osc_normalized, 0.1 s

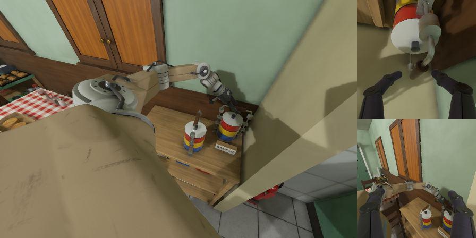R 277 20 1482, 5 99 -10, 99 -6 -12, 126, tips 0 -74 146, 0 74 147. L 592 356 1030, 60 -45 -66, 60 80 0, 59, tips 0 38 146, 0 -38 146. Base. Head 60 47. Camera 57 71 1487, 34 59 -73, 87 -50 0

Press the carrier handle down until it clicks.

[0.000, 0.000, 0.000, 0.000, 0.000, 0.000, -1.00, 0.000, 0.000, 0.000, 0.000, 0.000, 0.000, -0.037, 0.021, 0.037, 0.000, 0.000, 0.000, 0.05, 0.000, 0.000, 0.000, 0.000, 0.000, 0.000, 0.000, 0.000, 0.000, 0.000, 0.000]
